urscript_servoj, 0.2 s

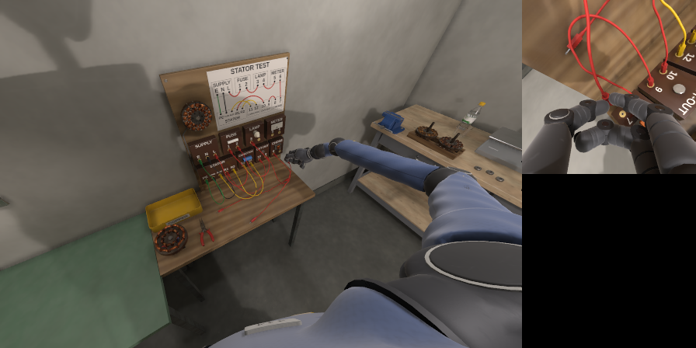R joints 40 59 -56 79 -29 -3 33, 936 -512 124, 66 32 -68, 30 72 63, 0, tips 0 -11 173, 15 9 173, -15 -25 120. Torso joints 934. Base. Head -20 45. Camera 133 -38 931, 66 -23 -72, -34 -94 0
servoj([0.7062, 1.0245, -0.9757, 1.3736, -0.5120, -0.0537, 0.5700])
rq_move(255)
set_thumb([0.000, -0.011, 0.173])
set_index([0.015, 0.009, 0.173])
set_middle([-0.015, -0.025, 0.120])
set_torso([0.934])
set_base([0.000, 0.000, 0.0000])
set_head([-0.3424, 0.7920])

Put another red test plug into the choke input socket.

servoj([0.7817, 0.9714, -1.0021, 1.2448, -0.5844, 0.0756, 0.4979])
set_thumb([0.000, 0.005, 0.163])
set_index([0.015, -0.009, 0.164])
set_base([0.000, 0.000, 0.0001])
